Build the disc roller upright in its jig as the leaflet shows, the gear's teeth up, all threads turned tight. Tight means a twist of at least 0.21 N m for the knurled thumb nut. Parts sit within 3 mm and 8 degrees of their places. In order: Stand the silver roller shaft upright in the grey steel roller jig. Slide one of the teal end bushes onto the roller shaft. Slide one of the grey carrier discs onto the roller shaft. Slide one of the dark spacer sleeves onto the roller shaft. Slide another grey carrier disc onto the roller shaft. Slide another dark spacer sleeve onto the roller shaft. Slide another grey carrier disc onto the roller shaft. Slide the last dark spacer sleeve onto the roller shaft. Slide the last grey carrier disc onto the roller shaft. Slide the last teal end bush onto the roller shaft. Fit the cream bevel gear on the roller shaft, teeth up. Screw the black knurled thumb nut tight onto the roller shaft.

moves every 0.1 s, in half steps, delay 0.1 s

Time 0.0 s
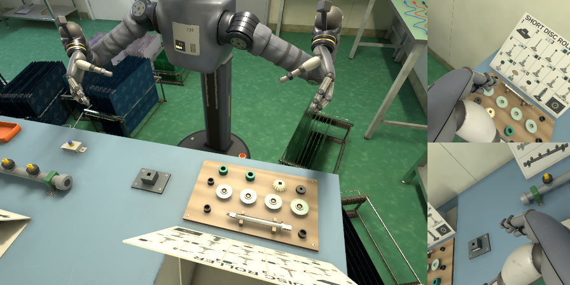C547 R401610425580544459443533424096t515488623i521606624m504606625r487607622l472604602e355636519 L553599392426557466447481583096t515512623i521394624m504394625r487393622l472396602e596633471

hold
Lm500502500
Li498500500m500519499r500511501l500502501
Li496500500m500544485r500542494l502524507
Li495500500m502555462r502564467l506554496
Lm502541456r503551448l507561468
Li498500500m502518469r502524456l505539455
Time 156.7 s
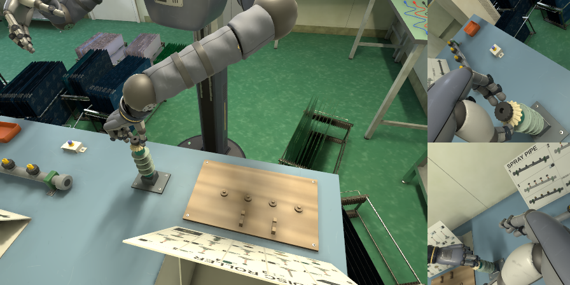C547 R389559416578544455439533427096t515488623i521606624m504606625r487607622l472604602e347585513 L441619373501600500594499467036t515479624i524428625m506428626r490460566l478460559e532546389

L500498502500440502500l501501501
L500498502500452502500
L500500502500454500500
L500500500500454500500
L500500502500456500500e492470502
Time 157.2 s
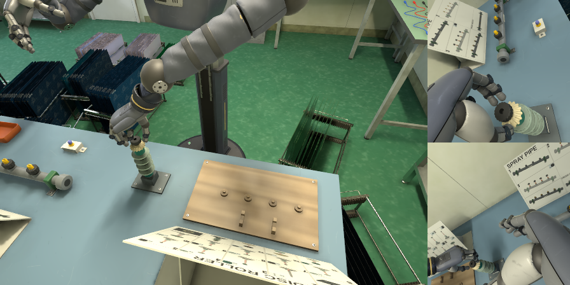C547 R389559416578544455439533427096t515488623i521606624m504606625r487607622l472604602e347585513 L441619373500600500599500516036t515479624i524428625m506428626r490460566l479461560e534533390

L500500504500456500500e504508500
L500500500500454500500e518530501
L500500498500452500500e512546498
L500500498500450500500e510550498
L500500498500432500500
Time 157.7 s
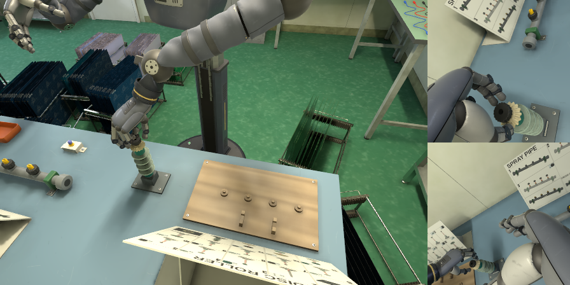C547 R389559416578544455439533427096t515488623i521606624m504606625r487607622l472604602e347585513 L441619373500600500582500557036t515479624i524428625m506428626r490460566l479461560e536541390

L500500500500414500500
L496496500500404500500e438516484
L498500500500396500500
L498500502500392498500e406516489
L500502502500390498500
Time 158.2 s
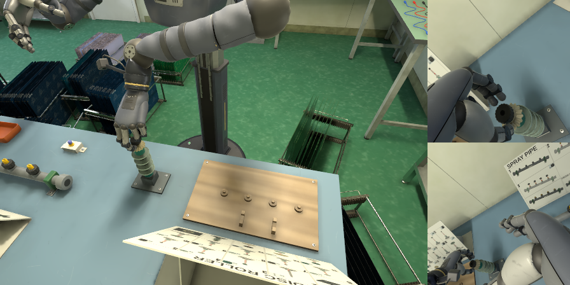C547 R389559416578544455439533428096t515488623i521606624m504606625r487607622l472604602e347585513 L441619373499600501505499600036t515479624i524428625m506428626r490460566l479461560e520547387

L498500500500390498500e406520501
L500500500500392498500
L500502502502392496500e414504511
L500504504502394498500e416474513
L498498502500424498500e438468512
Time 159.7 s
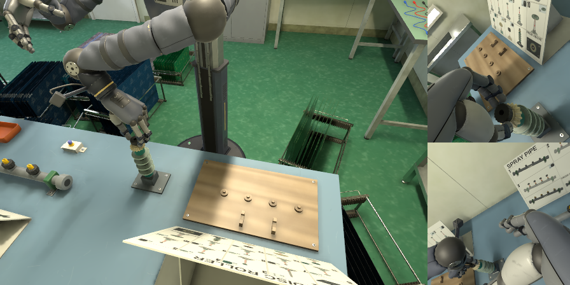C547 R389559416578544455439533428096t515488623i521606624m504606625r487607622l472604602e348586513 L441619374500600500410500544027t515475625i523432625m506434625r490460566l479461560e494548389

Lt500501500i500504500m500505500
L500500500t500501500m500500499
Li500504500
Li500504500
Lt500494499i500501500m500503500
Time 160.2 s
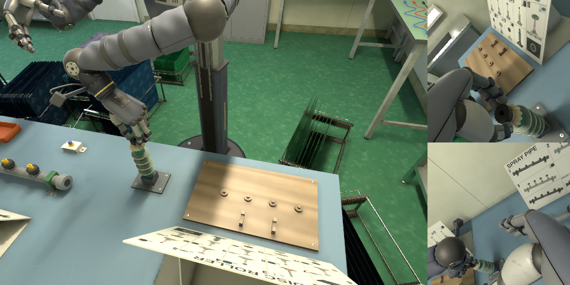C547 R389559416578544455439533427096t515488623i521606624m504606625r487607622l472604602e348586513 L441619373500600500410500544024t515475625i524435626m507435625r490460566l479461559e494548389

Lt501489498i499502499m500505499r500500498l500499498
Lt501484496i499504498m500507498r500500497l501500497
Lt501487497i499505498
L500500500500514500500t501490498m499505499r500500497l501500497e506488498
L500500500500554502500m499505498r500500497
L500500498500592502500l500500498
L502500500498606500500r500500497l500500498e560464490
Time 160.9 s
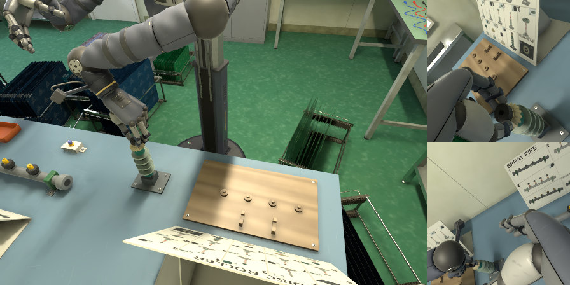C547 R389559416578544455439533427096t515488623i521606624m504606625r487607622l472604602e347586512 L441619373500600501433499574023t516474625i523435625m506436625r490460561l479461555e500544388

L502500500498608500500t499488497i500506499l500500498
L500500500500608500500t499486496m500505498r500499497l500499498
L500500500500608500500i499507498m500506498l500499498e592478499
L500500500500608500500r500499498
L500500500500606502500r500499498l500499499e590484509
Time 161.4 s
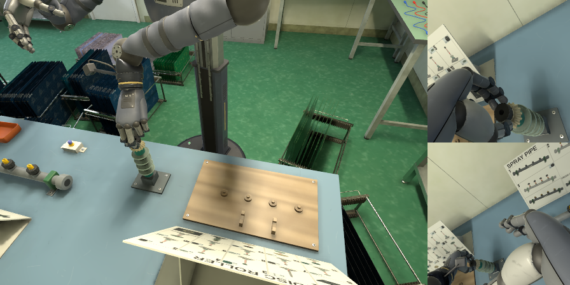C547 R389559416578544455439533427096t515488623i521606624m504606625r487607622l472604602e348586513 L441619374501600500519500598022t516473624i524435625m506436625r490459558l479460552e521537387

L502500498502602502500l500499499
L502500500502594500500e550478512
L500500498500570502500t499487497r499499499l500499499
L498500498500548502500e508472506
L500500498502538500500t498489497i499506498m500505498r500498499e484464503
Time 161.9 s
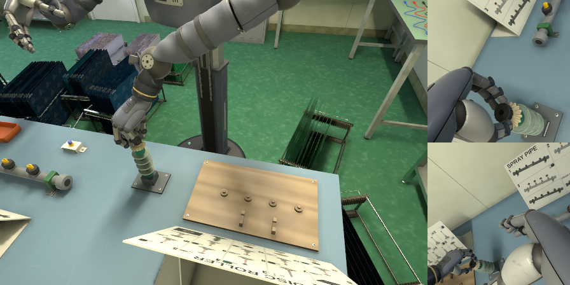C547 R389559416578544455439533428096t515488623i521606624m504606625r487607622l472604602e348586513 L441619374500600500585500552022t516473624i524435625m506436625r490458556l478458551e532531390

L500500500502534500500t498491498i499505499m501504499e476460503
L500500498500534500500r500499500e482470503
L500500498498534500500e496500500
L500500498498538500500
L502500498500542500500e534564495
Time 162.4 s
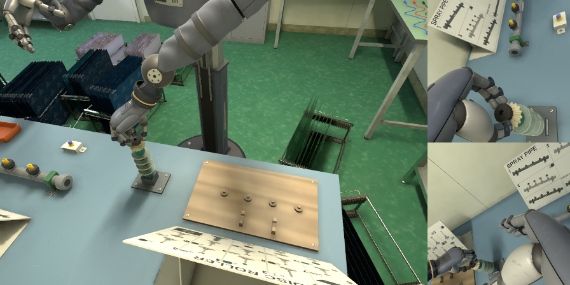C547 R389559416578544455439533428096t515488623i521606624m504606625r487607622l472604602e348586513 L441619374500600500598500521023t515474624i523435625m507436625r490457556l478458551e531528390

L502500500502544500500
L502500500500544500500t499488497i500506498m499506498e522566499
L502500500500544500500t499487497i499507498
L502500500500556500500t499488497
L500500500500576500500
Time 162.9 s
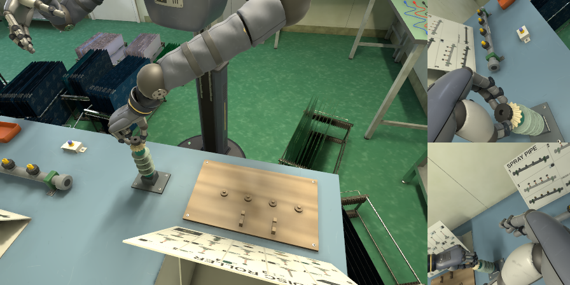C547 R389559416578544455439533428096t515488623i521606624m504606625r487607622l472604602e347586512 L441619373501600500598499480023t515473624i524435625m506436625r490457556l478458551e534545389

L500502500500592500500t499491498i499505499m500505498e440536490
L500502500500602500500t499490498i500506499
L500500500500608500500t499488497i499507498m500506498e398516493
L498502500500610500500t499487496m500507497
L498502500498610500500e386504506
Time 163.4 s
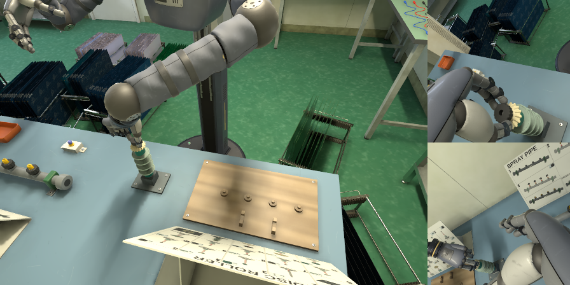C547 R389559416578544455439533428096t515488623i521606624m504606625r487607622l472604602e348586512 L441619373499600501534501406022t515473624i523436625m506436625r490457556l478458551e511552387

L500500500498610498500
L502500500496610498500
L500500500496608498500e421486519
L500500498498592498500
L500500498498552498500
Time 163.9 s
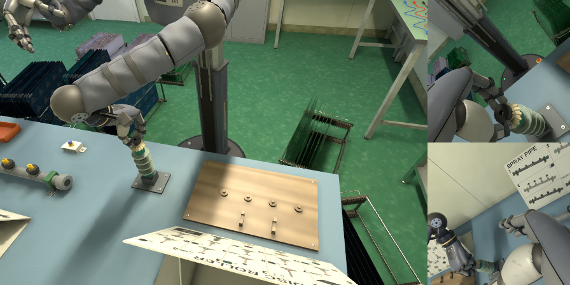C547 R389559416578544455439533428096t515488623i521606624m504606625r487607622l472604602e348585513 L441619374499600501447500415022t515473624i523436625m506437625r490457556l478458551e489551391

hold
Lt498488497m500505498
Lt498491498i500505499m501504499
hold
Lt499492499i500504499m500504499
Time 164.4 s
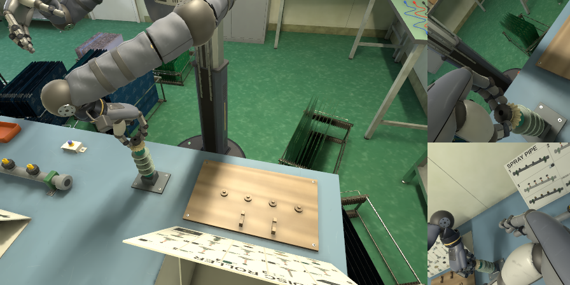C547 R389559416578544455439533427096t515488623i521606624m504606625r487607622l472604602e348585513 L441619374500600501436500423023t514474624i524436625m506436625r490457556l478458551e488550391

Lt500497499i499502499m499502499
Lt501500500i499500500m499500500
L500500498498498500500t500502500i499498500m500498500
L498500500498494500500t500503500i500497500m500497500
L498500500500462500500t500504500i500496500m500496500
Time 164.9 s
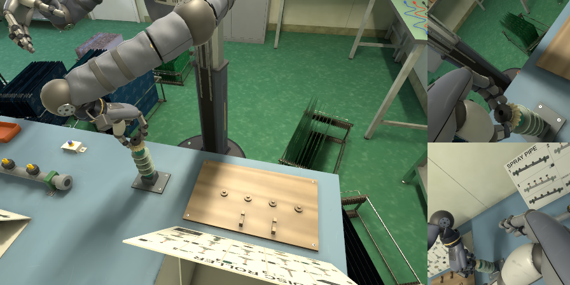C547 R389559416578544455439533428096t515488623i521606624m504606625r487607622l472604602e348585513 L441619373500600499437499422027t514476624i523433625m506434625r490457556l478458551e488550391

L500500500500420500500t500503500e542508487
L504500498500398500500i500498500
L504500498500392502500i500498500m500498500r500500503l500501501e587502479
L502500500502390502500t501500500i500498500m500498500r500503506l501502505
L502498500502390502500r500501504l500502504e608494489
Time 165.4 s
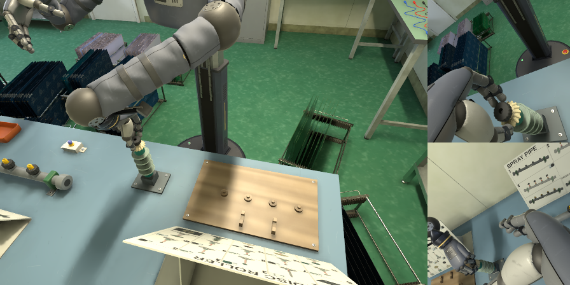C547 R389559416578544455439533427096t515488623i521606624m504606625r487607622l472604602e348586513 L441620373501600499522499402034t514479624i523429625m506430625r490458559l478459552e507552387

L500498502500390502500m501499500r500502506l501501506
L500496502500392502500m501499500r500501505
L500496500500398502500r500502503l501501504e590474509
L502498500500406502500r500500502l500500502
L500500502500418502500l500500501
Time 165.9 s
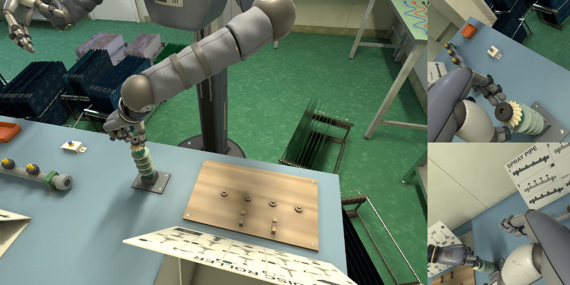C547 R389559416578544455439533427096t515488623i521606624m504606625r487607622l472604602e348586512 L441619373501600500593499464035t515479624i523429625m507428625r490460565l479461559e532546388

L498500502500438502500e526460507
L498498502500452502500e508448504
L500500500498456500500
L500500502500456500500
L500500502500458500500e488456504
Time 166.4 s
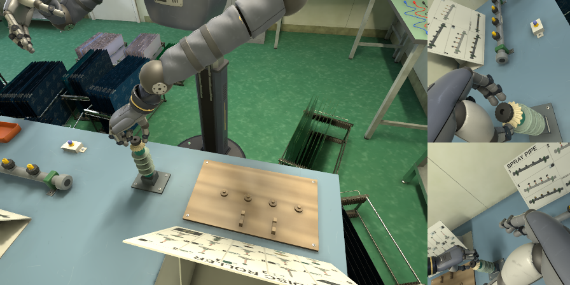C547 R389559416578544455439533427096t515488623i521606624m504606625r487607622l472604602e348586513 L441619373500600500599500513035t515479624i523429625m507428625r490460566l479461559e533533390

L500500502500458500500e498486502
L500500502500456500500e514516500
L500500500500456500500e520538499
L500498498500456500500e518544499
L500500498500448500500
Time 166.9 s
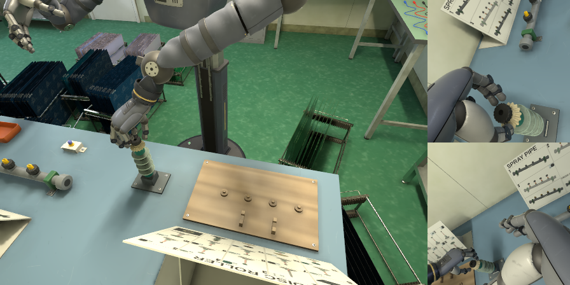C547 R389559416578544455439533427096t515488623i521606624m504606625r487607622l472604602e348586512 L441619374500600500586500551035t515479624i523429625m507428625r490460566l479461559e535538390

L500500498500426500500
L498498500500406500500e450524488
L498500502500396500500
L498500500498394500500e412518487
L498502500500392500500
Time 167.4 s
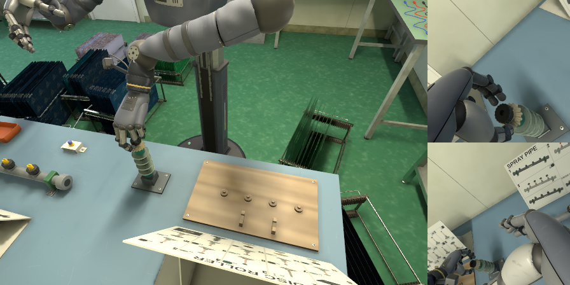C547 R389559416578544455439533428096t515488623i521606624m504606625r487607622l472604602e348586512 L441619373499600500517500598035t515479624i523429625m507428625r490460566l479461559e522545387

L500502502500390498500e400520499
L500502502502390498500
L500500502502392498500e416524509
L500502504502392498500e416502513
L500500504500402498500e426478514
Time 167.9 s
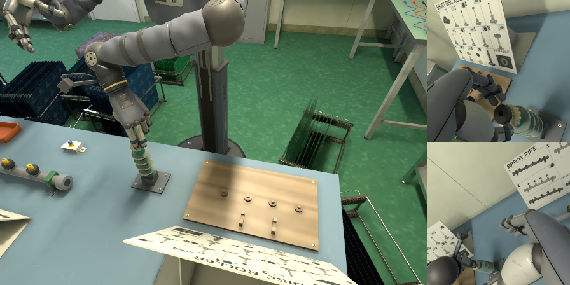C547 R389559416578544455439533428096t515488623i521606624m504606625r487607622l472604602e348585513 L441619373499600500424500565035t515479624i523429625m507428625r490460566l479461559e499549388

L500498502500442498500e454474509
hold
L500498500502498500500
L502500500
L502500500500500500500t500495500i500505500m500505500
